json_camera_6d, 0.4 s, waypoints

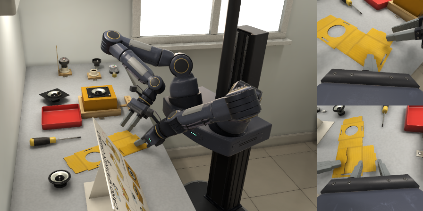R -140 89 1568, -59 80 -10, -59 -33 74, 45. L -85 153 1482, -72 41 56, 41 -40 82, 0. Base. Camera 854, 5 -88 -47
{"right": {"position": [-0.140, 0.089, 1.568], "rotation": [-0.558, -0.494, -0.667, -0.586, -0.334, 0.738], "gripper": 0.045}, "left": {"position": [-0.085, 0.153, 1.482], "rotation": [-0.563, -0.819, -0.114, 0.413, -0.398, 0.819], "gripper": 0.000}, "base": [0.000, 0.000, 0.000]}

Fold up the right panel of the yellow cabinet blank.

{"right": {"position": [-0.140, 0.106, 1.577], "rotation": [-0.583, -0.508, -0.634, -0.533, -0.350, 0.771], "gripper": 0.045}, "left": {"position": [-0.083, 0.163, 1.487], "rotation": [-0.587, -0.802, -0.106, 0.409, -0.407, 0.817], "gripper": 0.000}, "base": [0.000, 0.000, 0.000]}
